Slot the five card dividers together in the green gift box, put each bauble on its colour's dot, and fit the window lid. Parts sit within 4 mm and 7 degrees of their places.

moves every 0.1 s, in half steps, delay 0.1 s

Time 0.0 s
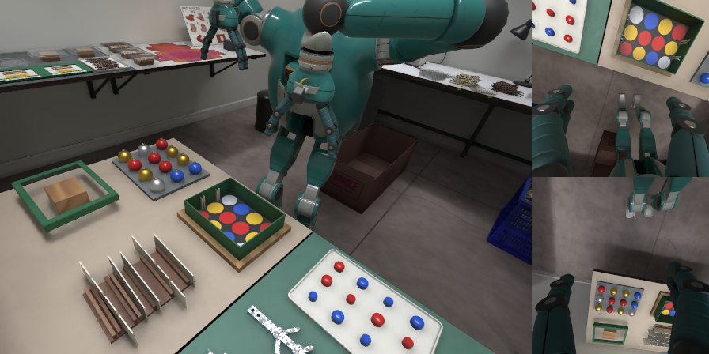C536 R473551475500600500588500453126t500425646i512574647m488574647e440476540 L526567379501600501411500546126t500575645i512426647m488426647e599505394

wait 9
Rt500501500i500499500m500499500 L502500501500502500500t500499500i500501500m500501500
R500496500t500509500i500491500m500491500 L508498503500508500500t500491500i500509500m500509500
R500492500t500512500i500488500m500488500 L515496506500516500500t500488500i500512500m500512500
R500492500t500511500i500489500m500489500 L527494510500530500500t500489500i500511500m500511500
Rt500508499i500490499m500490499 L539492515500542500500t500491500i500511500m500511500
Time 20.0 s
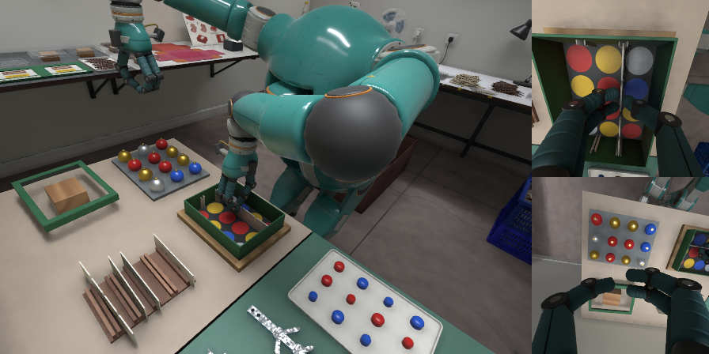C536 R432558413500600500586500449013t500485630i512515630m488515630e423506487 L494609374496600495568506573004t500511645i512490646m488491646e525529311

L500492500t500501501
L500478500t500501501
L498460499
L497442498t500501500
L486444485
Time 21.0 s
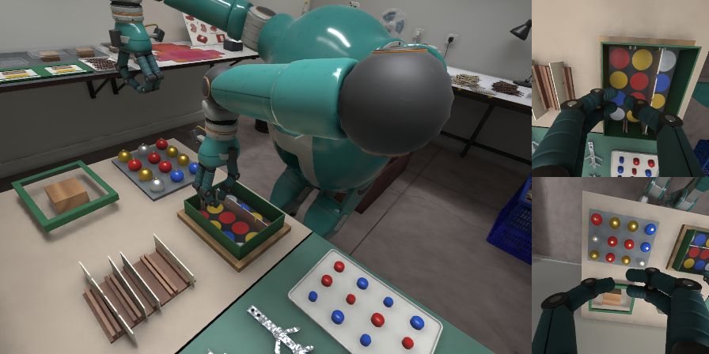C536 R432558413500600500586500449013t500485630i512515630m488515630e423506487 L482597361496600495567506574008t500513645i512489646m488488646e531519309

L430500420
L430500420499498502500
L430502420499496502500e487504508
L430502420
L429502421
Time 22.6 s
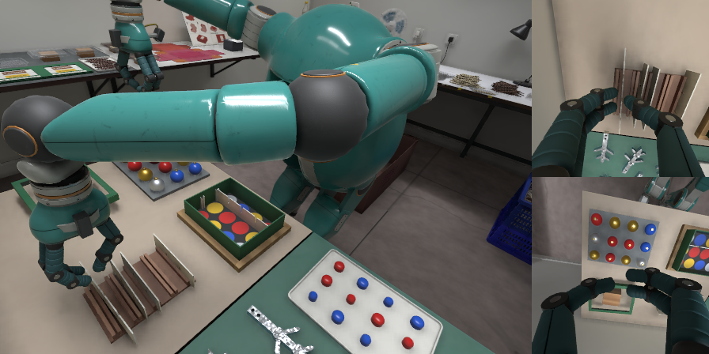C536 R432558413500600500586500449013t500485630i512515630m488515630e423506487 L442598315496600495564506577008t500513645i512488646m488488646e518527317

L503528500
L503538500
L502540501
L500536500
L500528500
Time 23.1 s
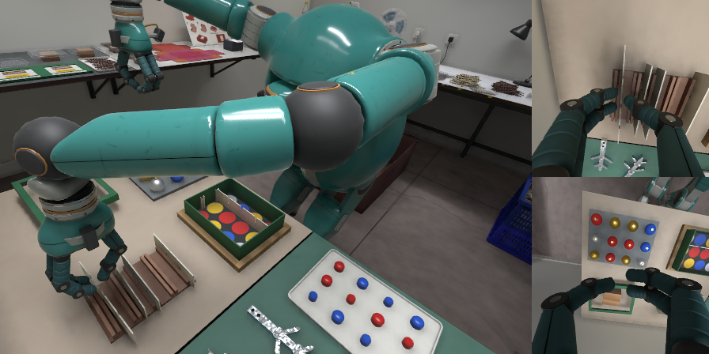C536 R432558413500600500586500449013t500485630i512515630m488515630e423506487 L442605315496600495564506577008t500513645i512488646m488488646e518530317

L500516500
L500506500
hold
hold
Lt500495500i500504500m500504500
hold
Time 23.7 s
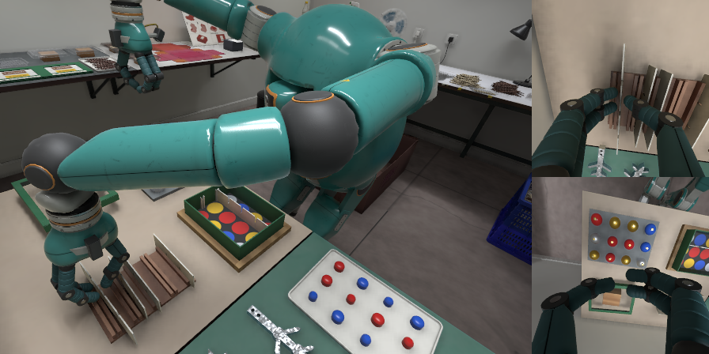C536 R432558413500600500586500449013t500485630i512515630m488515630e423506487 L442609315496600495564506577008t500513645i512489646m488488646e517533317

Li500504500m500504500
Lt500495500i500505500m500505500
Lt500499500i500501500m500501500
Lt500496498i500503499m500503499
Lt500492496i500506497m500506497
Lt500490494i500507496m500507496
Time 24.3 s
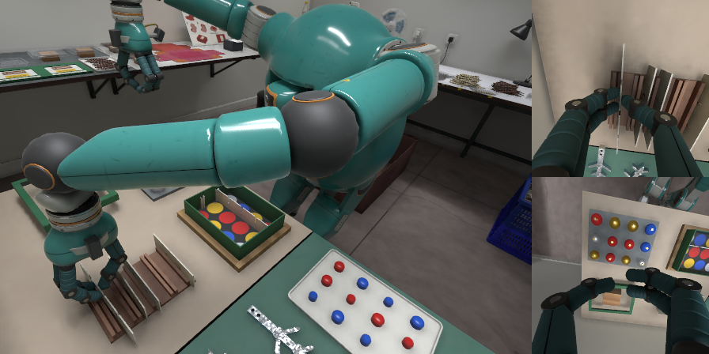C536 R432558413500600500586500449013t500485630i512515630m488515630e423506487 L442609315496600495564506577000t500509646i512492647m488492647e517533317

L500494500
L500480500t500490496i500508497m500508497
L500460500
L500444500
L504438505
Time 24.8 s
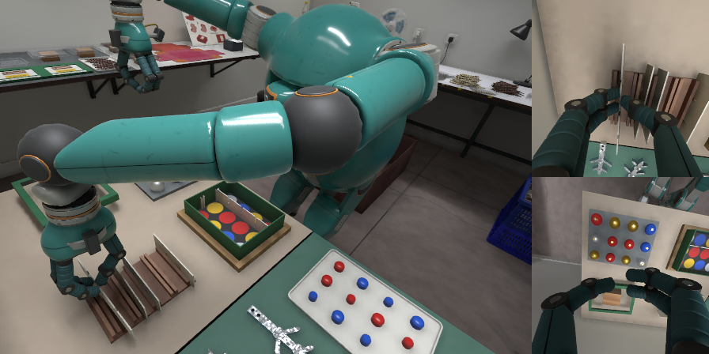C536 R432558413500600500586500449013t500485630i512515630m488515630e423506487 L442604315496600495564506577000t500507645i512493646m488493646e518530317

L510440513498500499500
L524456528
L541478549500502497500e529470482
L555496564498502496500
L561500571
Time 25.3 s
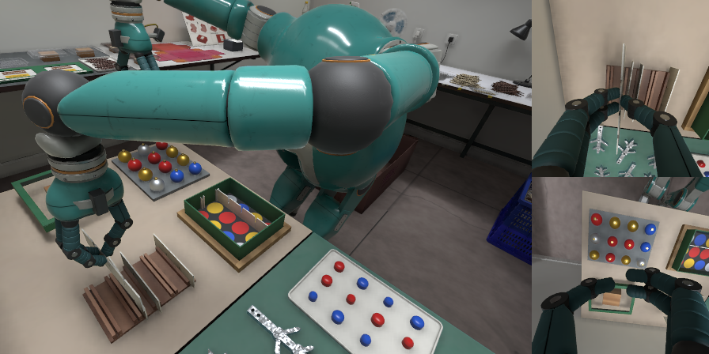C536 R432558413500600500586500449013t500485630i512515630m488515630e423506487 L447592321497600494564507576000t500507645i512493646m488493646e522522314

L565500577498502496500
L567502578498502496500
L565502577498502496500
L565502577498502496500
L565502577498502496500e502486501
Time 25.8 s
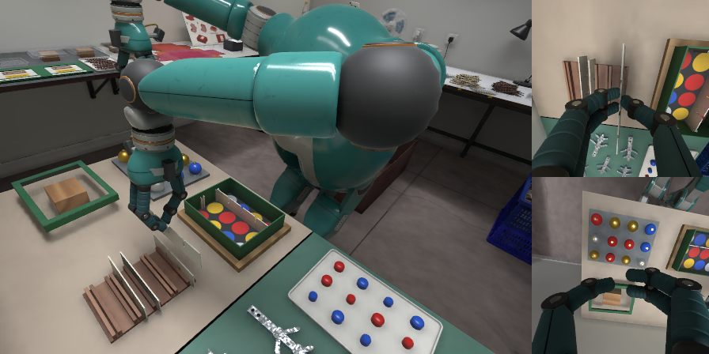C536 R432558413500600500586500449013t500485630i512515630m488515630e423506487 L465592341499600491566507575000t500507645i512493646m488493646e529518310

L565502577498502496500e492486507
L562500574498502496500
L555502567
L543500553500500497500
L532500537500500497500
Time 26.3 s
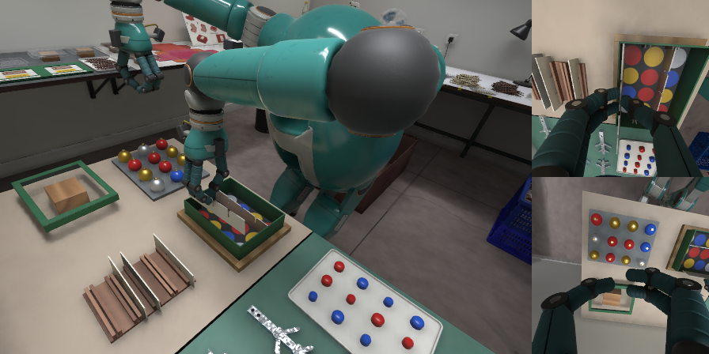C536 R432558413500600500586500449013t500485630i512515630m488515630e423506487 L481592360501599489567508574000t500507645i512493646m488493646e527516311

L519500522
hold
L502500501501500498500
L500500500
hold
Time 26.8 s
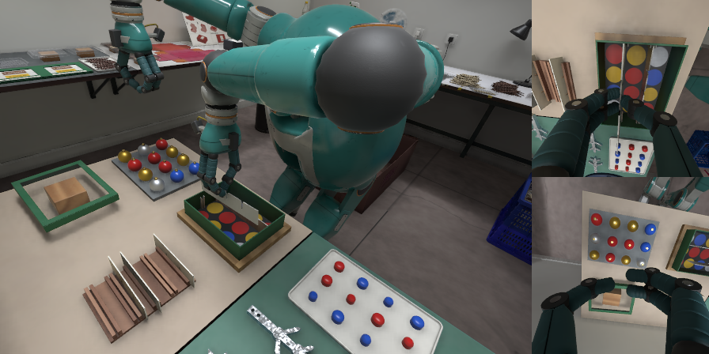C536 R432558413500600500586500449013t500485630i512515630m488515630e423506487 L486592366502599489567507574000t500507645i512493646m488493646e525516312

L500504500
L499510502502502501500
L499516502503502502500
L499518502
L497516500
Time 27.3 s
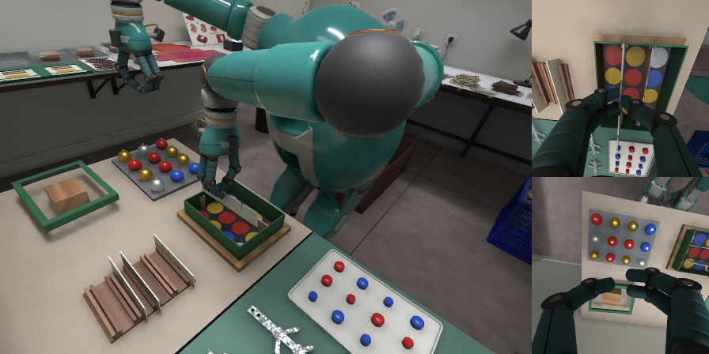C536 R432558413500600500586500449013t500485630i512515630m488515630e423506487 L486594366502599490568506573000t500507645i512493646m488493646e525517312

L497514500500498503500
L500514500502498504500
L503516500505500504500
L501518498506502505500
L502524497507500508500
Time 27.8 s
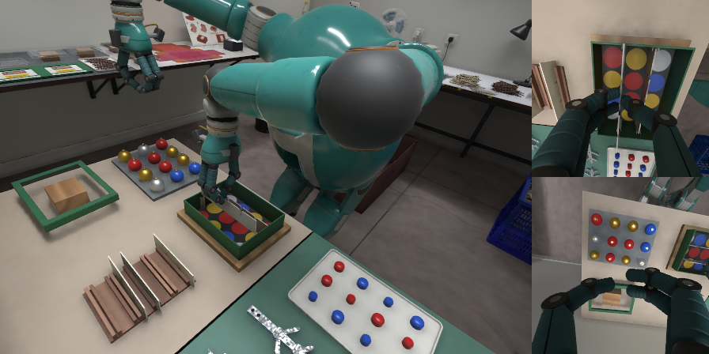C536 R432558413500600500586500449013t500485630i512515630m488515630e423506487 L486598366500600492567506574000t500507645i512493646m488493647e526520311

L504528498507500508500e518514489
L502532497e506514495
L501532498500500503500
L500532500
L500522500
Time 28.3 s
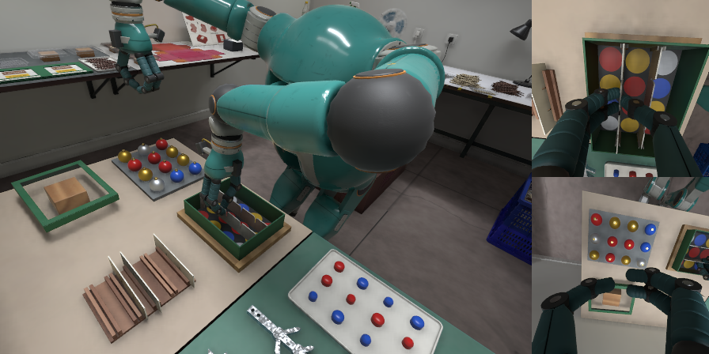C536 R432559413500600500586500449013t500485630i512515630m488515630e423506487 L487606366495600496567506574000t500507645i512493646m488493647e529524309

L500518500
L500512500
hold
hold
Lt500495498i500504498m500504498
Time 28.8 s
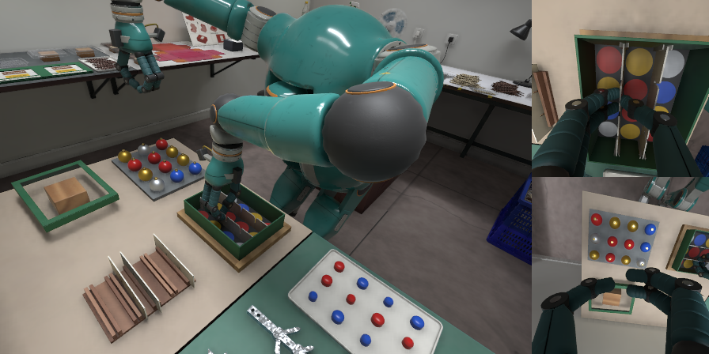C536 R432558413500600500586500449013t500485630i512515630m488515630e423506487 L486609366494600496567507574000t500507645i512493646m488493646e529527309

Lt500501500i500501500m500501500
Lt500502500i500498500m500498500
Lt500503500i500497500m500497500
Lt500504500i500496500m500496500
Lt500503500
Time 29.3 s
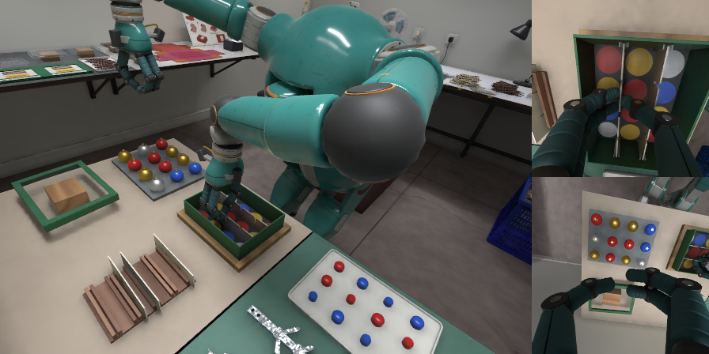C536 R432558413500600500586500449013t500485630i512515630m488515630e423506487 L486610366495600496567507574002t500510645i512491646m488491646e529527309

hold
Lt500501500
L500492500t500501500i500499500m500499500
L500480500
L498464499
L500448497
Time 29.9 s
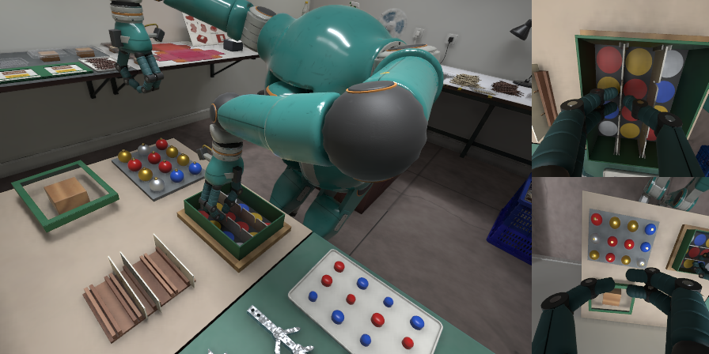C536 R432558413500600500586500449013t500485630i512515630m488515630e423506487 L486608366495600496567507574007t500513645i512488647m488488646e529526309

L493448490
L482460474
L467478455
L454492438e514490495
L447500427500500497500
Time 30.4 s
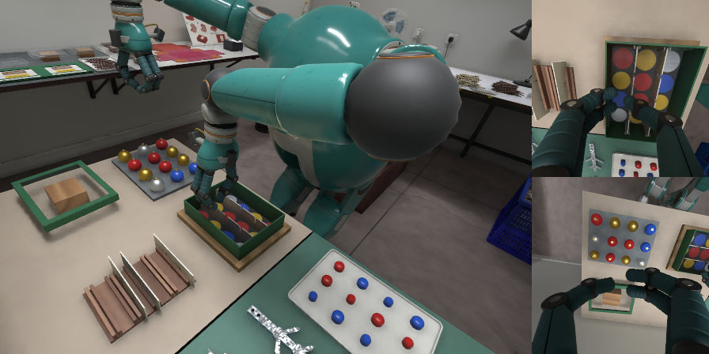C536 R432558413500600500586500449013t500485630i512515630m488515630e423506487 L482597360494600496567507574008t500513645i512488647m488488646e533520308

L443502422
L448504426498498499500
L453502432
L461500448
L474500465
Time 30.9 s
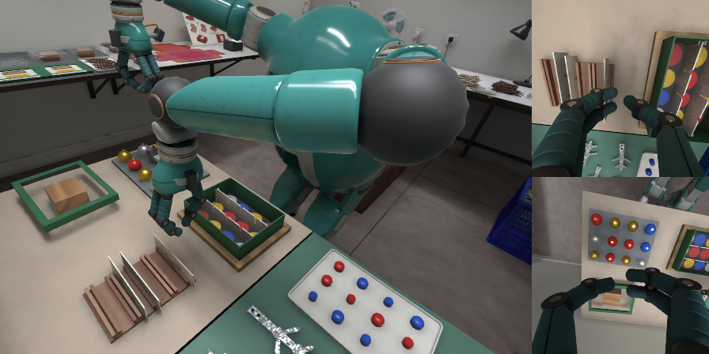C536 R432558413500600500586500449013t500485630i512515630m488515630e423506487 L469598341496600496566506575008t500513645i512488647m488488646e533520307

L484502481
hold
L498500499
hold
hold
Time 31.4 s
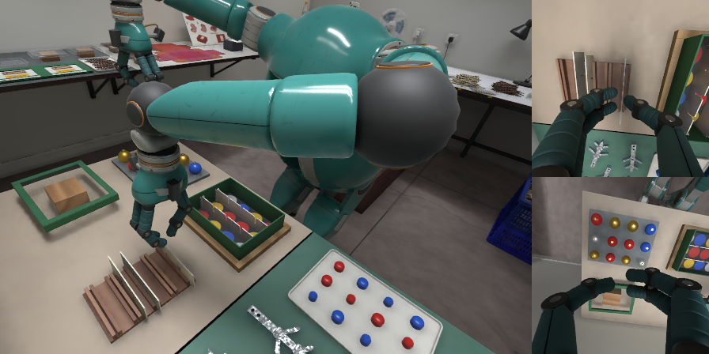C536 R432558413500600500586500449013t500485630i512515630m488515630e423506487 L465598336496600495567506574008t500513645i512488647m488488646e532521307

L506512495
L512526491
L513538492500502500500
L510540493
L506536495e500512500
L501528498
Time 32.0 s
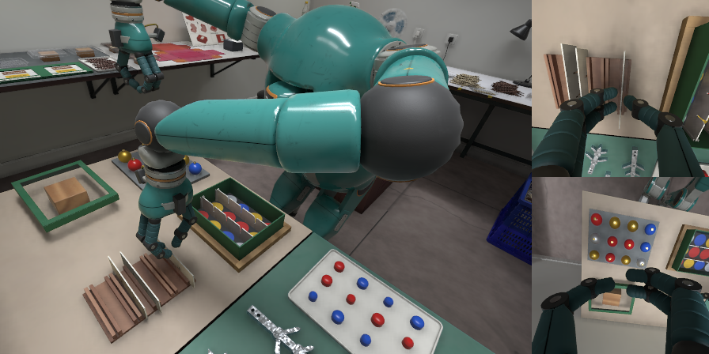C536 R432558413500600500586500449013t500485630i512515630m488515630e423506487 L467605334496600495567506574008t500513645i512488647m488488646e534525306

L500516500
hold
L500500500
hold
Lt500496500i500504500m500504500
Li500505500m500505500
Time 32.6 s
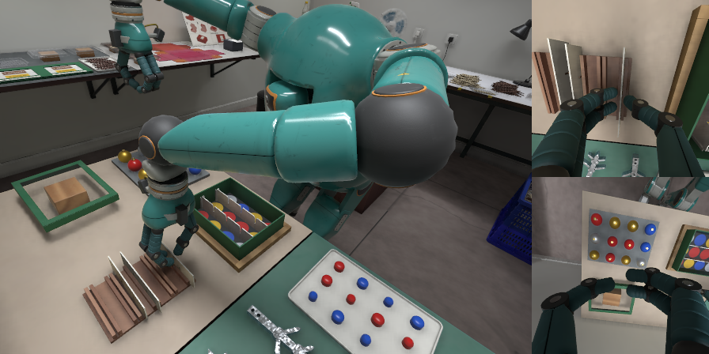C536 R432558413500600500586500449013t500485630i512515630m488515630e423506487 L467609334496600495567506574008t500513645i512488647m488488646e534526307

Lt500495500i500505500
Lt500495500i500505500m500505500
Lt500499500i500501500m500501500
Lt500496498i500504498m500503498
Lt500492496i500506497m500506497
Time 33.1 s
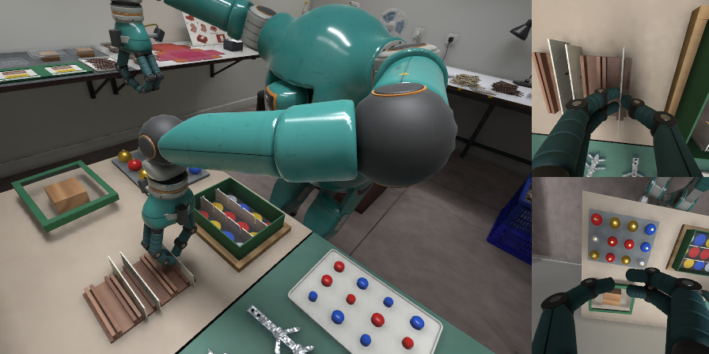C536 R432558413500600500586500449013t500485630i512515630m488515630e423506487 L467608334496600495567506574000t500509646i512492647m488492647e534526307

Lt500490495i500508496m500508496
L500498500
L500486500i500508497m500508497
L500468500t500490496
L500448500
